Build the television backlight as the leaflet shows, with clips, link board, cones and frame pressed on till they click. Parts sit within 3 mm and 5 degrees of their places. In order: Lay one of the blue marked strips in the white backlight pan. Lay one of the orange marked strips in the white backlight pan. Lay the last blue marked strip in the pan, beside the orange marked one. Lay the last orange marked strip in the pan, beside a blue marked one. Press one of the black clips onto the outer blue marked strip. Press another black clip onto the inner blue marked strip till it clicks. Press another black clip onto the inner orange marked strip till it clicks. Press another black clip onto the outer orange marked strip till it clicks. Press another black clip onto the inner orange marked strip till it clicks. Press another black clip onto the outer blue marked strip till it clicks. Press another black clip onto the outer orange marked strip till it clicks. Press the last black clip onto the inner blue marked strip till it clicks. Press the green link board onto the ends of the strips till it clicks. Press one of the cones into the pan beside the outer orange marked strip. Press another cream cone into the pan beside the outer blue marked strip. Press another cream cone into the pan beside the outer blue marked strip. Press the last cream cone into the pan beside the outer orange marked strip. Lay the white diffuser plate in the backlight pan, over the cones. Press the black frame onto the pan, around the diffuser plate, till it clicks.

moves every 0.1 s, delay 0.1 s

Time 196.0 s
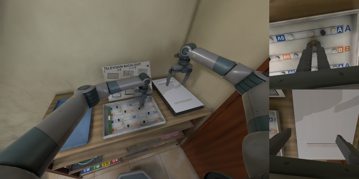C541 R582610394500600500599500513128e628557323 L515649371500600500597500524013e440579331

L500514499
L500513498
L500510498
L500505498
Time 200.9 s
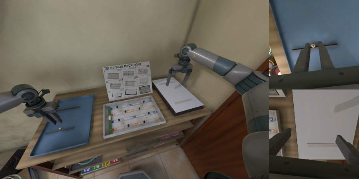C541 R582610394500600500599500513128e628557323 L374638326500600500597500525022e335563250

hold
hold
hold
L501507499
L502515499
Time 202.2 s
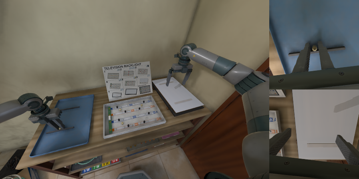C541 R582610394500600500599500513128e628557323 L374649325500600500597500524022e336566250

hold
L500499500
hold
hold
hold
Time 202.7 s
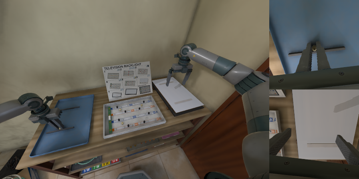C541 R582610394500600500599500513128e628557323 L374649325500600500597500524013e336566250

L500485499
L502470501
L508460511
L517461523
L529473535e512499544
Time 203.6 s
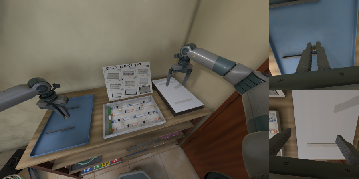C541 R582610394500600500599500513128e628557323 L387634339500600499597500525013e341565267

L565498504
L565499502e525508541
L566500501e527505542
L565500501e531506543
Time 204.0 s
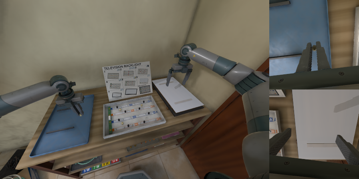C541 R582610394500600500599500513128e628557323 L412634342499600500597501525013e351569286

L565499501
L565499501
L566499501
L565499501
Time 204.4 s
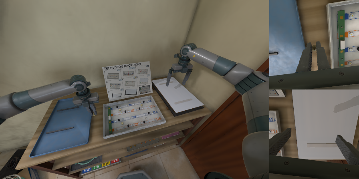C541 R582610394500600500599500513128e628557323 L435634343499600500597501525013e364571301

L565499501
L565499501e549504538
L565499500
L565499501
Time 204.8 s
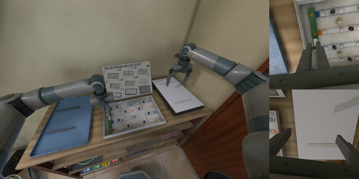C541 R582610393500600500599500513128e628557323 L455634343499600499597501524013e377573311

L565499501
L564499501
L564499501
L564499501
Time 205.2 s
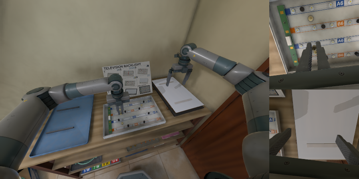C541 R582610393500600500599500513128e628557323 L478634343499600499597501525013e397574322

L565499500
L564499500
L563500501e559499511
L559503501e556498508
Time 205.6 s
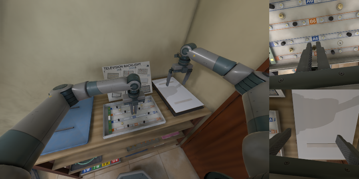C541 R582610393500600500599500513128e628556323 L504634344499600499597501524013e424575330

L551508501
L536516500
L520521499
L508516499
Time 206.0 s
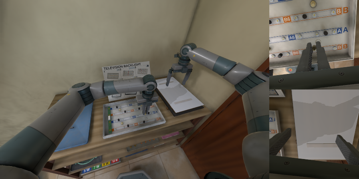C541 R582610393500600500599500513128e627556323 L520638344499600499597501525013e438577331

hold
hold
hold
hold
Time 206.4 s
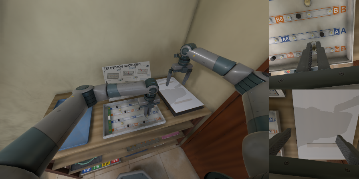C541 R582610393500600500599500513128e627556323 L522641344500600500597500524013e438578330

hold
hold
L498499499
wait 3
L499506499
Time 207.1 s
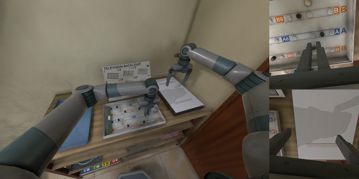C541 R582610393500600500599500513128e628556323 L522641344500600500597500524013e438578330

L499512499
L499517499
L499516499
L499514499
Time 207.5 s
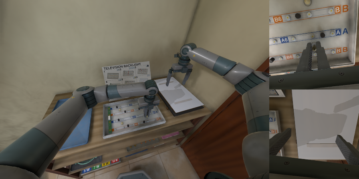C541 R582610393500600500599500513128e627556323 L522646344500600500597500524013e438581329

L499513499
L499512499
L499514498
hold
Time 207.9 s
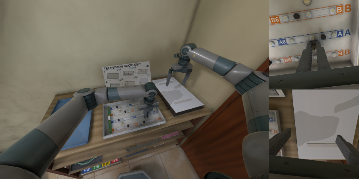C541 R582610394500600500599500513128e628557323 L522648345500600500597500524013e438583330

hold
L499510498
L499506498
L499501498
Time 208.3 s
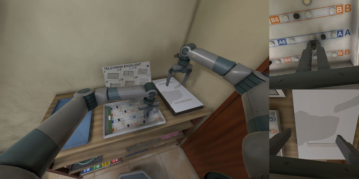C541 R582610394500600500599500513128e628557324 L522648345500600500597500524013e439583330

L499497498
hold
hold
hold
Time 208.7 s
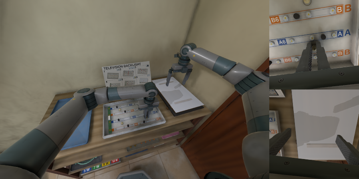C541 R582610393500600500599500513128e627556323 L522648344500600500597500524013e438583329

R498499499500503500460 L499497498500500500510
R497500501500507500460 L499494498
R496502504500513500460 L499482499
R495503506500517500484 L500470500500501500540
